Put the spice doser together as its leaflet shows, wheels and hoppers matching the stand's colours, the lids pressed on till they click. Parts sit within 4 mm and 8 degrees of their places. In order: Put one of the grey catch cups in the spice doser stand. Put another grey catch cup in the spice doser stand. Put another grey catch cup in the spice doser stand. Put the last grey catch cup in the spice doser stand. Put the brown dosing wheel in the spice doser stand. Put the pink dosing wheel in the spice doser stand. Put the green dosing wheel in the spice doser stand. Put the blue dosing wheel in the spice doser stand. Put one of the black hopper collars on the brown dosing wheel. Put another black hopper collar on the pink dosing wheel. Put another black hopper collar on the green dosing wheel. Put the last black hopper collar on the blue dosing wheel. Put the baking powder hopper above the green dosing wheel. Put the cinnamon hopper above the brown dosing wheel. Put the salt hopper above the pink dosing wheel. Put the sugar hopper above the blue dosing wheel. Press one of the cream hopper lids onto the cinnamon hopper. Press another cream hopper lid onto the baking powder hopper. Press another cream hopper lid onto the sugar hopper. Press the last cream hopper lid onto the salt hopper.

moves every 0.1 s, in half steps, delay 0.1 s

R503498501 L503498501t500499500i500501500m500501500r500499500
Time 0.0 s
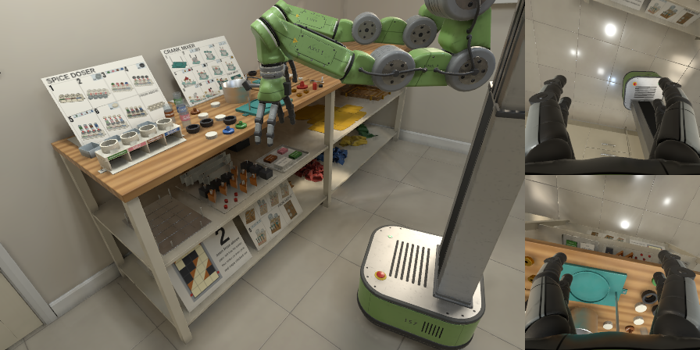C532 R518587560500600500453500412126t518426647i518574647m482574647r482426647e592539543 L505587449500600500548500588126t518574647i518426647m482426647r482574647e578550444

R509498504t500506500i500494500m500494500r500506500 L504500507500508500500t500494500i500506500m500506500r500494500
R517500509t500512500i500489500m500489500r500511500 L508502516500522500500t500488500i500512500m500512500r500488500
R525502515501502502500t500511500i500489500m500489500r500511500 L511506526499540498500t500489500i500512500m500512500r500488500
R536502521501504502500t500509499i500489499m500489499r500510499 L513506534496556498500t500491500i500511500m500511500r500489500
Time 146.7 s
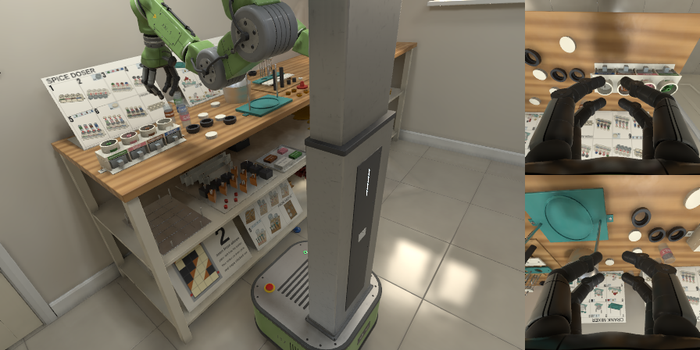C532 R481565567468590530431500427027t518479646i518521647m482522647r482479647e555547507 L417566498485598514432500427020t518518646i518482646m482483646r482517646e478539443

B461449502
B458445502
B457443501
B455441501
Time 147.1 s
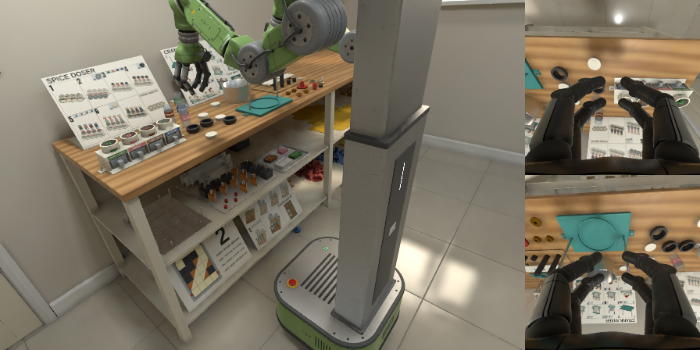C532 R506566571468590530432500427027t518479646i518521647m482522647r482479647e580547512 L443566502485598514433500426020t518518646i518482646m482483646r482517646e504539448

B455441502
B456441502
B458444502
B460447501
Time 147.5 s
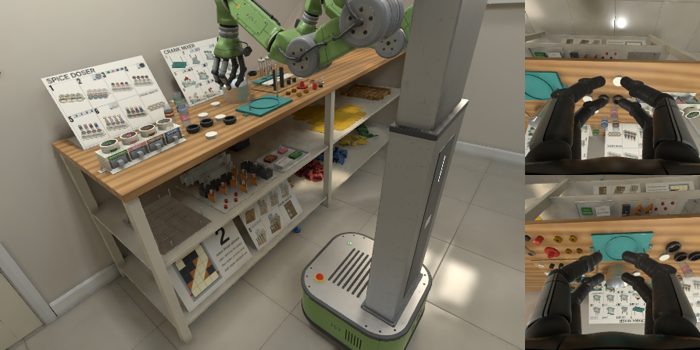C532 R536565576468590529432500426027t518479646i518521647m482522647r482479647e609547517 L473566507485598514433500426020t518518646i518482646m482483646r482517646e533539453

B463451501
B467456501
B471462501
B476468501
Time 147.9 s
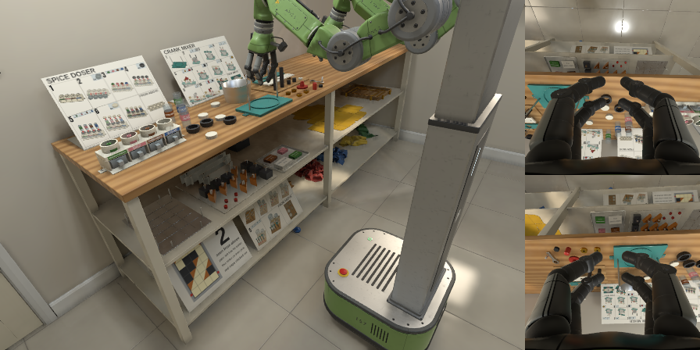C532 R561565581467590529432500426027t518479646i518521647m482522647r482479647e634547522 L498566512485598513433500426020t518518646i518482646m482483646r482517646e558539457

B481475501
B487482501
B493490500
hold
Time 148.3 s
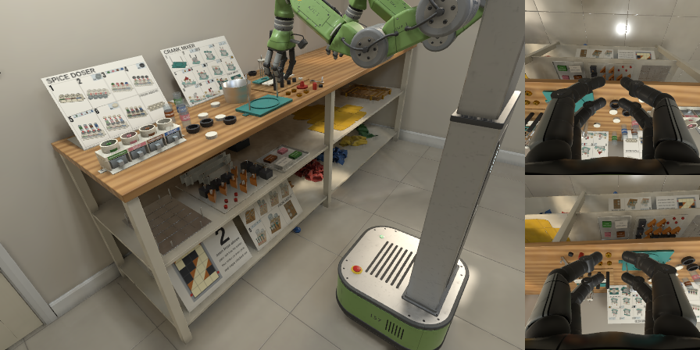C532 R574565583467590529433499426027t518479646i518521647m482522647r482479647e647547525 L512566514485598513433500425020t518518646i518482646m482483646r482517646e572539460

hold
hold
hold
hold
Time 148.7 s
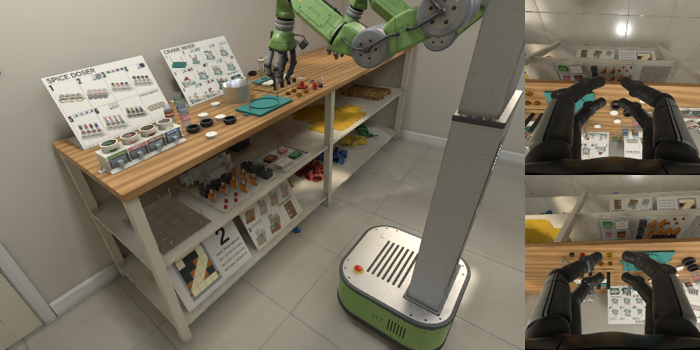C532 R574566583468590529433500426027t518479646i518521647m482522647r482479647e648547525 L512567514485598514433500425020t518518646i518482646m482483646r482517646e573539460

L506496499500500500500
L504498500
hold
hold
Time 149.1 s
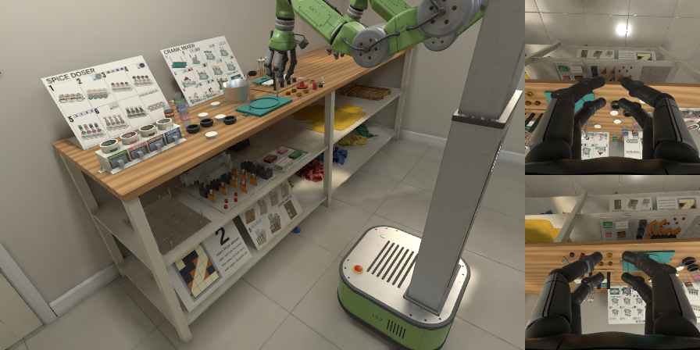C532 R575565583468590529433500426027t518479646i518521647m482522647r482479647e648547525 L512566514485598514433500425020t518518646i518482646m482483646r482517646e573539460

hold
hold
R503502498 L503502498
R503508498e500510500 L503508498e500510500
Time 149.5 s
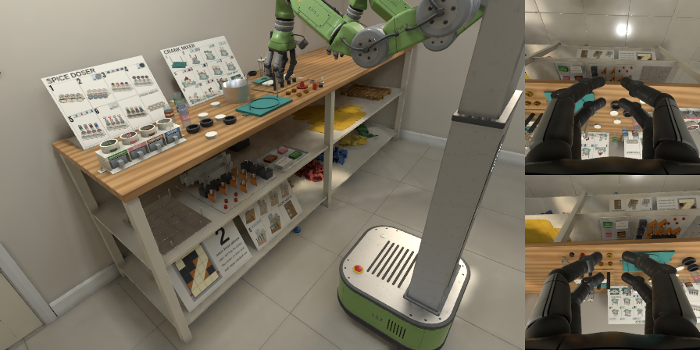C532 R574566583468590529433500426027t518479646i518521647m482522647r482479647e648547525 L512567514485598513433500425020t518518646i518482646m482483646r482517646e573539460

R502516499e498518501 L502516499e498518501
R502522499e498524501 L502522499e498524501
R502528499e500530500 L500528500e500528500
R502536499e500536500 L502536499e500536500
